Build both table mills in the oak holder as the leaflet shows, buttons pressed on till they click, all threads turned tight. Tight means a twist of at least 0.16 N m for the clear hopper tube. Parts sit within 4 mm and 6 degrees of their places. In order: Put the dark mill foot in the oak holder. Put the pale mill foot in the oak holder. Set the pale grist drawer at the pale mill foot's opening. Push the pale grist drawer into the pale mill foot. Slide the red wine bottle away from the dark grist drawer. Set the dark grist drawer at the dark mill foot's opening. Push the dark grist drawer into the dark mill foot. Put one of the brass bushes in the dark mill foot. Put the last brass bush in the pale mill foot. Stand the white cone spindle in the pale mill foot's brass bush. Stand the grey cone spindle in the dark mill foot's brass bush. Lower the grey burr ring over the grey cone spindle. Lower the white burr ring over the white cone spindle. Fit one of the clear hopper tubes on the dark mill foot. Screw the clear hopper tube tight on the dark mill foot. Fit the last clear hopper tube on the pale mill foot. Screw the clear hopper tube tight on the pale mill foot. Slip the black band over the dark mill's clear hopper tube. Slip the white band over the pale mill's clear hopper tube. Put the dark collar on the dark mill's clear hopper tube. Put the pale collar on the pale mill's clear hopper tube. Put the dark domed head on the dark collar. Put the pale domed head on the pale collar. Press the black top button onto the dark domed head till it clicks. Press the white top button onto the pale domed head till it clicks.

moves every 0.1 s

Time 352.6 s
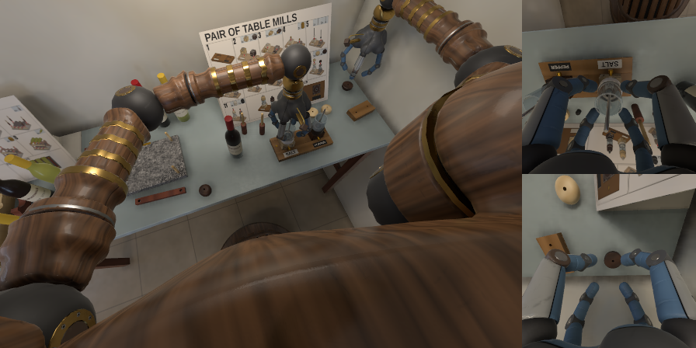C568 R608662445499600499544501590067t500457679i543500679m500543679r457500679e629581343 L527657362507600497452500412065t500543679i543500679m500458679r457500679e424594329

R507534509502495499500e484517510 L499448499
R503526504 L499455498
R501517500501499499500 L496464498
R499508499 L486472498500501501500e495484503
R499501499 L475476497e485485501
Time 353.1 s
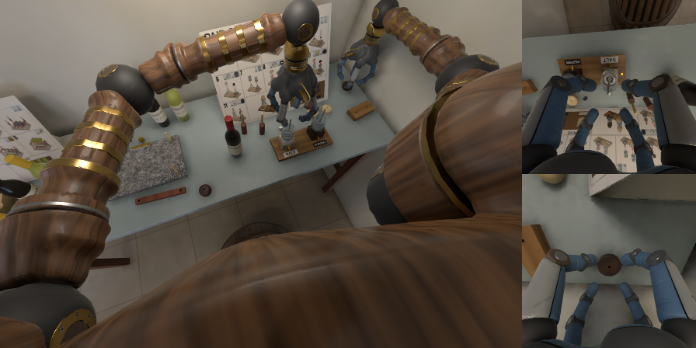C568 R610676448500600500539500592067t500457679i543500679m500543679r457500679e624588345 L526636362507600497452500413068t500544679i544500679m500456679r456500679e422582332

L462478497500500501500e473490497
L453479497e463482495
L449481497500500501500e456475492
L447483496e457480489
L447486496499500502500e458487486
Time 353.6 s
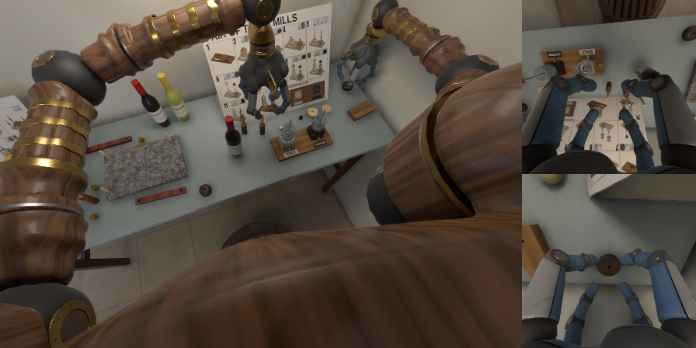C568 R611676448500600500539500592067t500457679i543500679m500543679r457500679e625588345 L503625361505600498451501413068t500544679i544500679m500456679r456500679e400573328

L446488496e458479484
L446491497e458481481
L444493497e459490478
L444497496500500501500
L444500496
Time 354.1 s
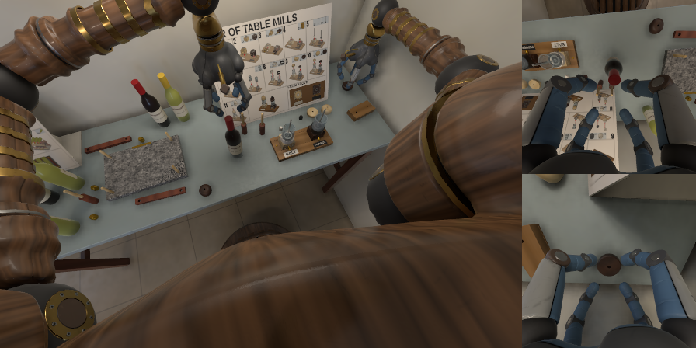C568 R611676448500600500539500592067t500457679i543500679m500543679r457500679e625588345 L470620360504600498451500413068t500544679i544500679m500456679r456500679e375566316

L445502497
L445504497500500502500e468502473
L446505497e470500472
L446505497e472503471
L445507496500499501500e472505469
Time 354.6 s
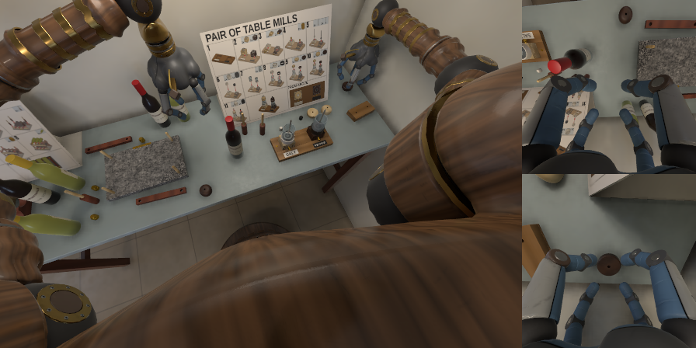C568 R611676448500600500539500592067t500457679i543500679m500543679r457500679e625588345 L440623359502600498451500413068t500544679i544500679m500456679r456500679e356569299

L445508496e474506468
L446507497501500501500e477503469
L446507497
L446508496
L446507496501500502500
